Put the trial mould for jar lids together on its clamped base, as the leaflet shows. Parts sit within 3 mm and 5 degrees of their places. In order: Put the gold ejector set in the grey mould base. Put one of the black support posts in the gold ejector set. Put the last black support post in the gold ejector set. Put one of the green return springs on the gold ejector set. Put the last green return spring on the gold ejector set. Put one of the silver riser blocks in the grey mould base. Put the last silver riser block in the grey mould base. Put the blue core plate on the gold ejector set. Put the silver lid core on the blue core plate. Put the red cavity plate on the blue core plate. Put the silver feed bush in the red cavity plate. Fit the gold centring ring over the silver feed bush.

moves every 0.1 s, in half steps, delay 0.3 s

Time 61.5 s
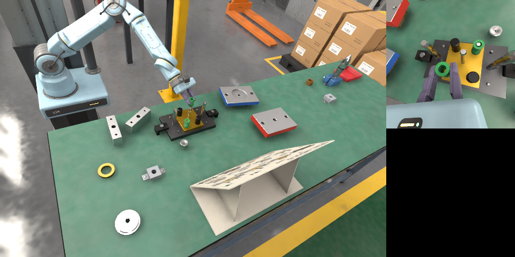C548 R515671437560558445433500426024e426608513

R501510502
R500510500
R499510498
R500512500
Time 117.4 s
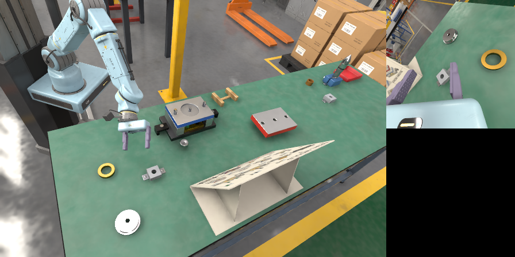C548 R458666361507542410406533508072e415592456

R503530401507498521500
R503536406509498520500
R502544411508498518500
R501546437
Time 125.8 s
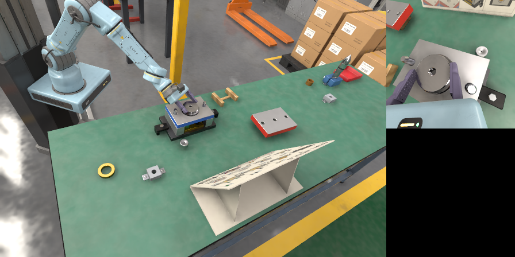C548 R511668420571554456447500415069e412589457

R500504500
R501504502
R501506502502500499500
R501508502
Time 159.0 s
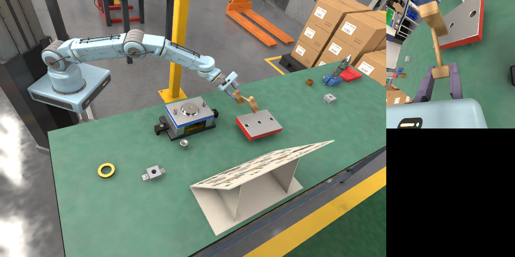C548 R570670452577541451436549441029e451633480

R503502494
hold
hold
R500500500
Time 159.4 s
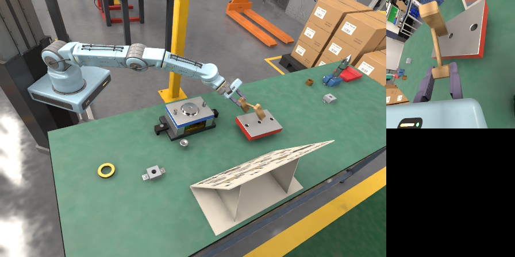C548 R574671444579540455439551439029e453643475

hold
R502502499
R503506498502500499500
R503510498
R502510496
R502508499500498500500
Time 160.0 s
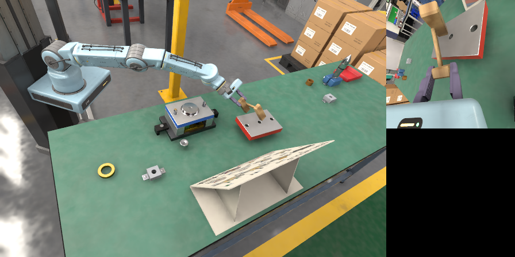C548 R574671443580540455439551439029e453644475

R502510499
R500510500
R500510500
R500508500
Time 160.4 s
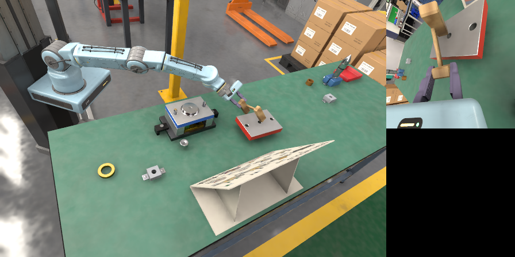C548 R575673443580540455440552439029e453646475

R500508500
R500506500
hold
hold
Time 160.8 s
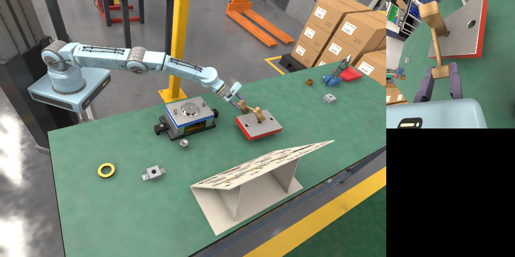C548 R575675443580540456440552439029e453647475

hold
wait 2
R497502502503502505500
R491500505504502507500
R489500504503504505500
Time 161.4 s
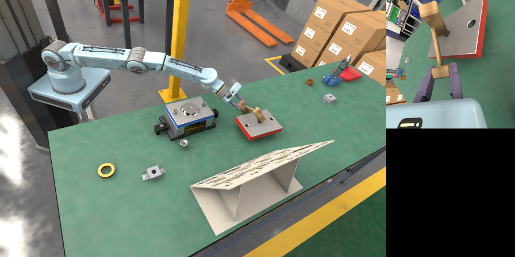C548 R575675443580539455440552439029e454647475

R488498503
R487500505502504503500
R485500506
R488500507500506504500
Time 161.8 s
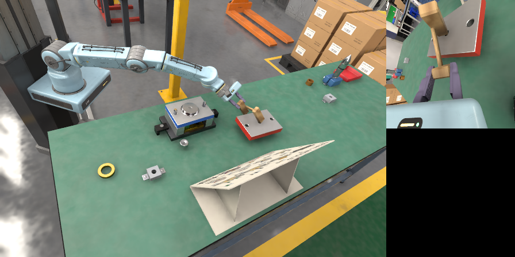C548 R574675443579541455439551440029e453645475

R490500506
R488500507502504503500
R488500507502504503500
R488500507
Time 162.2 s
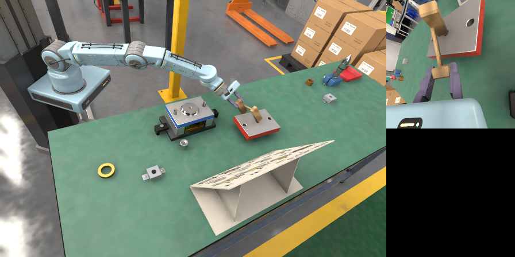C548 R572675444577542452436550441029e452641476

R488500507502504503500
R488500507502504503500
R490500506502504503500
R493500504
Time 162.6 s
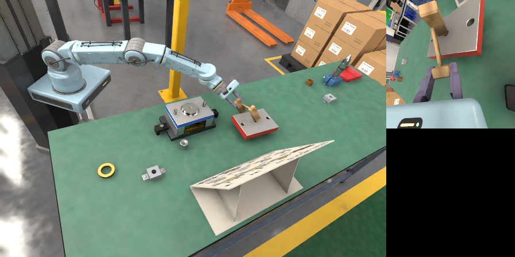C548 R570674445576543451435550443029e452638476

hold
R497502502501502502500
hold
hold
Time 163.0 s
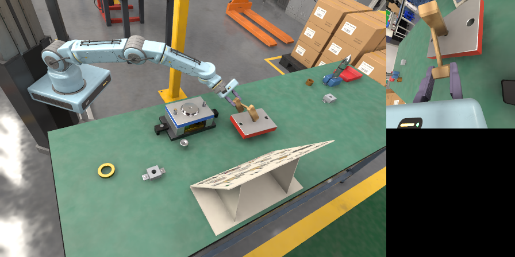C548 R569674446575544450434549444029e451635477

R494500506502506503500
R491500512500510504500
R490500515500510504500
R491500512502508503500
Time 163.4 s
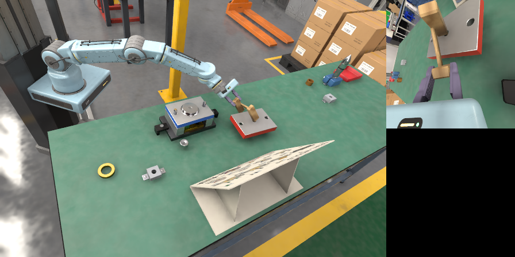C548 R569674446574544450433549444029e451635477

R493500511503506501500
R491502512501506502500
R491502512501506502500
R491500512501506502500
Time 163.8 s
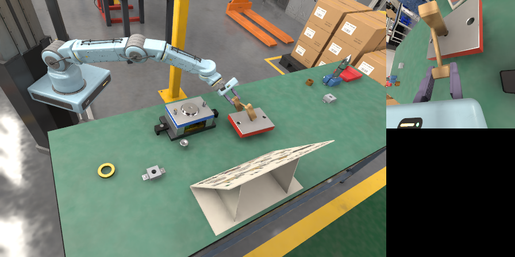C548 R568674449570545445429548448029e452635481

R491500512503506501500
R489500513
R489502513501504502500
R489500513502506503500
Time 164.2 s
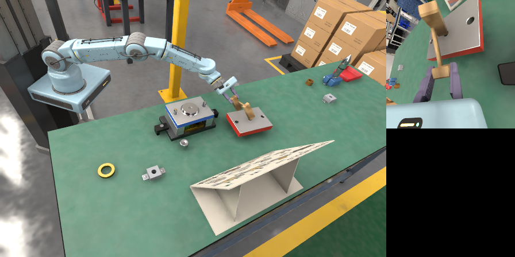C548 R566674450568544442427548451029e452634483

R491500512
R491500512503504501500
R491502512501504502500
R491502512501504502500
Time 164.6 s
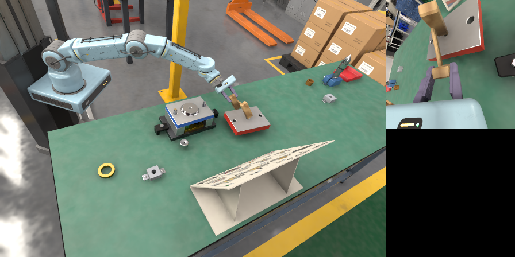C548 R564674452566545439425548454029e451633485

hold
hold
R498500504
hold
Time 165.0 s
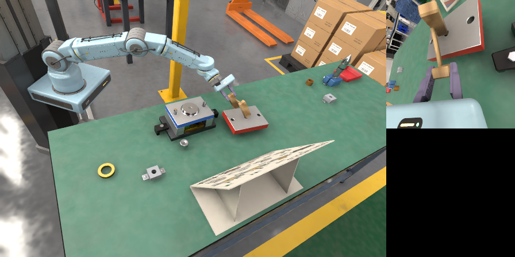C548 R563674454565544438424548455029e451631487

R498498504
R497480506499500503500
R497460511494500506500
R499456519485496511500
R499474526475492517500e500496516
R499486531470490520500
